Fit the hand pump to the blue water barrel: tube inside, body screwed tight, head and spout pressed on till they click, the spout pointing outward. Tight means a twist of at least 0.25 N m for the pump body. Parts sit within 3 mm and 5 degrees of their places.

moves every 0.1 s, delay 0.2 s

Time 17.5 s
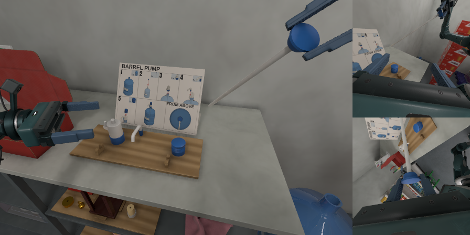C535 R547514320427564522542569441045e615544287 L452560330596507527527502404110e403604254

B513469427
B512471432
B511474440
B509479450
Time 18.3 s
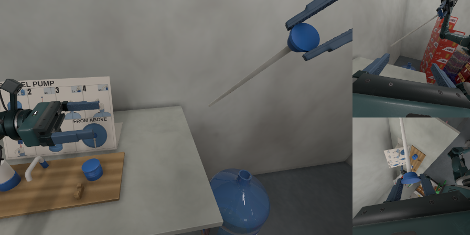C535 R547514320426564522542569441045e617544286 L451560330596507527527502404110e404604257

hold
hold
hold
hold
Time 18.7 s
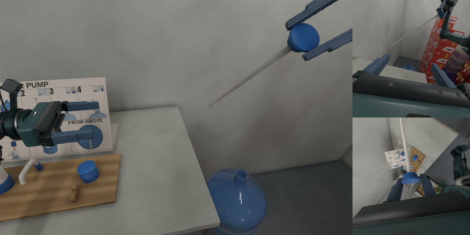C535 R547514320427564522542569441045e619544285 L451560330596507527527502404110e406604258

hold
R500500503495505501500
R500500507489509502500
R500499509487511502500
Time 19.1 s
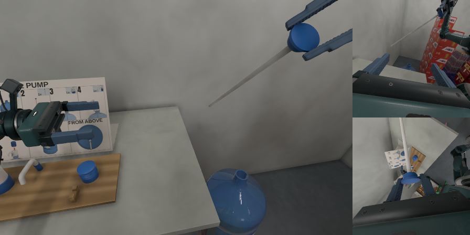C535 R547514320427564522541568440045e619544285 L451560330596507527527502404110e405604258

R501498509488511502500
R502498510488512502500
R503499511488512503500
R504500512488512503500
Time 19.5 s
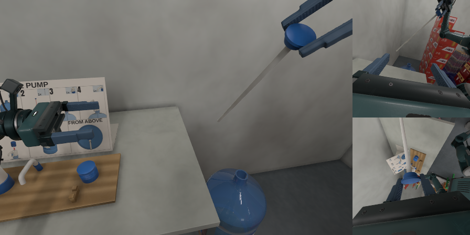C535 R548514324428566522528556422045e617542287 L451560330596507527527502404110e405604258

R506500513488512503500
R507501514488512502500
R508503515488512502500
R509504517488512503500
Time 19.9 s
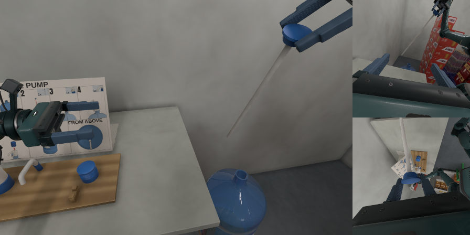C535 R550514329430567522511541410045e617540288 L451560330596507527527502404110e405604258

R510505520488512503500
R512507522489513502500
R513510524489513502500
R515512526489513503500
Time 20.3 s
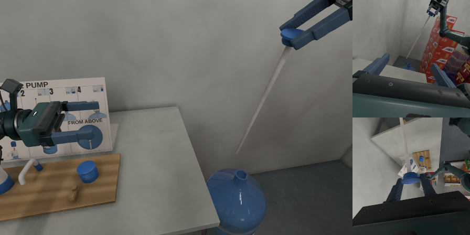C535 R553516336431569522496526403045e616540289 L451560330596507527527502404110e405604258

R515514528489512503500
R514513526491511502500
R512512522493509501500
R509508514495506501500
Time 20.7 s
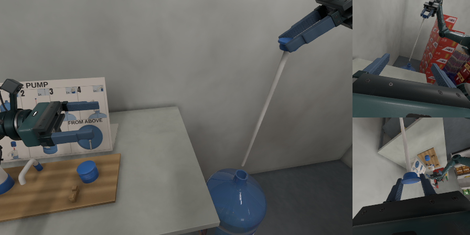C535 R560521348432570523475507403045e615540290 L451560330596507527527502404110e405604258

R505505508497503501500
hold
R500500501
hold
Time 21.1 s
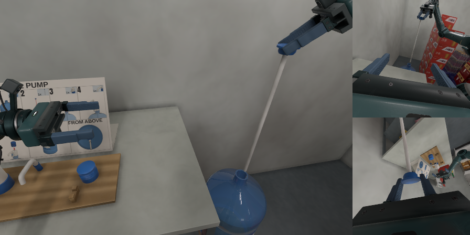C535 R563525353433571523468500405045e614540291 L451560330596507527527502404110e405604258

hold
R499513501
R498527502
R498535502
R499536500
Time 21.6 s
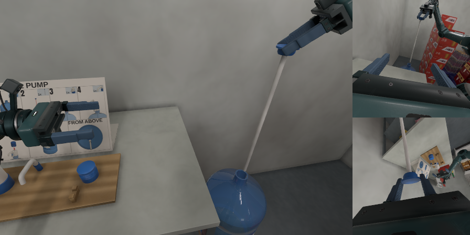C535 R563526354433571523468501405045e614541291 L451560330596507527527502404110e405604258

R500541499
R501546499
R500550499
R500552499500500501500
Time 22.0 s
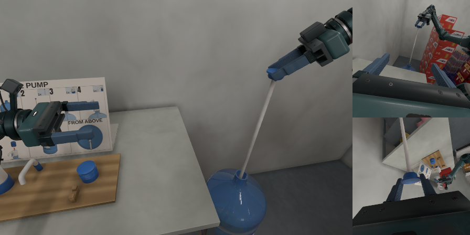C535 R562540354433571523467501405045e619549285 L451560330596507527527502404110e405604258

R500552499
R500552500
R500552500
R500552499499500500500
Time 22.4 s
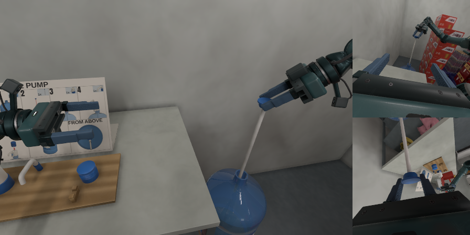C535 R563562354433570524467501406045e623556277 L451560330596507527527502404110e405604258

R500552499
R500552499
R500552500
R499552500500500500500
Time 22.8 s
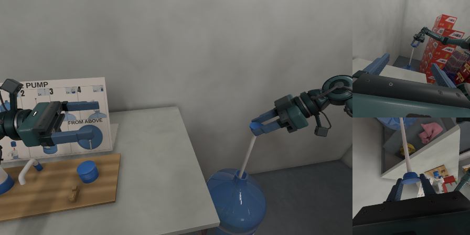C535 R563587354433570523467500405045e625561272 L451560330596507527527502404110e405604258

R499552500
R500551499
R500548500
R500544500
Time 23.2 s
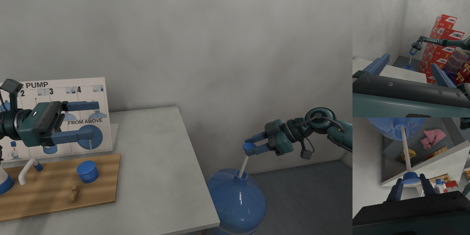C535 R563609354433570523468500405045e624567271 L451560330596507527527502404110e405604258

R500539500
R500532500
R500518500
R500506499
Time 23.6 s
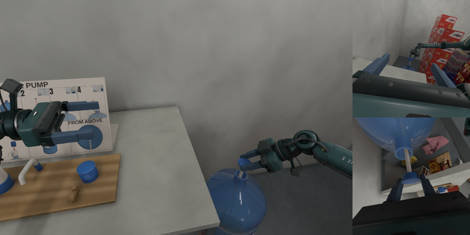C535 R563629354433571523468500405045e620575271 L451560330596507527527502404110e405604258

hold
hold
R503507502
R506514504
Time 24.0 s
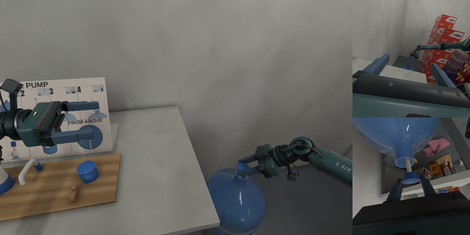C535 R563634354433571523468501405045e619577272 L451560330596507527527502404110e405604258

R504516503
R502514501
R500514500
R500513500
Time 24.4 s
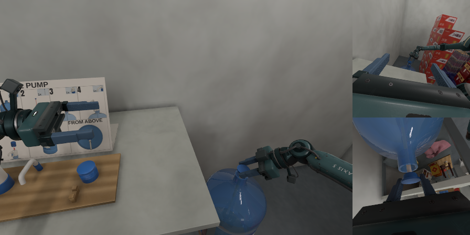C535 R564637355433571523468500405045e618579272 L451560330596507527527502404110e405604258

R500508500
R501505500500501499500
hold
hold
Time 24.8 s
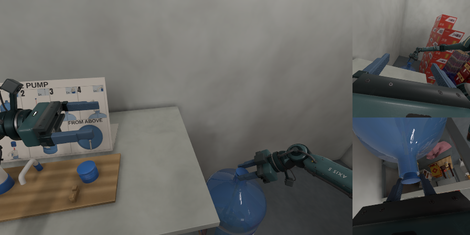C535 R564642355433570523468500405045e616581273 L451560331596507527527502404110e405604258

R500505500500500499517
hold
hold
hold
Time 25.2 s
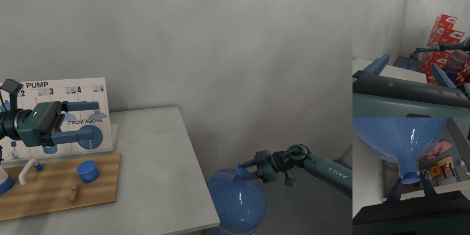C535 R565642355433571523467500406051e616581273 L451560331596507527527502404110e405604258

hold
hold
R508489497
R515478495
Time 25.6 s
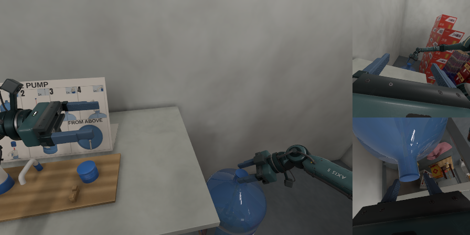C535 R564643355434571523467500405062e616581273 L451560330596507527527502404110e405604258

R518474494
R517474494500500500514
R518471497498500498500
R518467502497501495500
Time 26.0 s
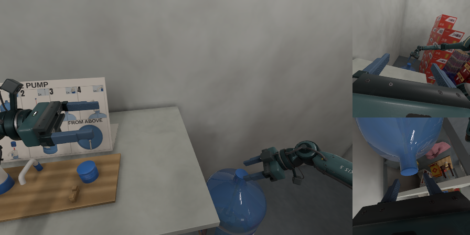C535 R569636353434571523467501406062e620576270 L451560330596507527527502404110e405604258

R516463509495502490500
R512460514492502486500
R506459518491503485500
R501460519492503485500
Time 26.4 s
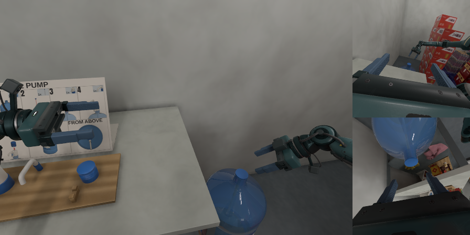C535 R577622354440577522465499406076e624568270 L451560330596507527527502404110e405604258

R496462519493503485500
R493465518493503486500
R490472515494503488500
R490480512496502490500
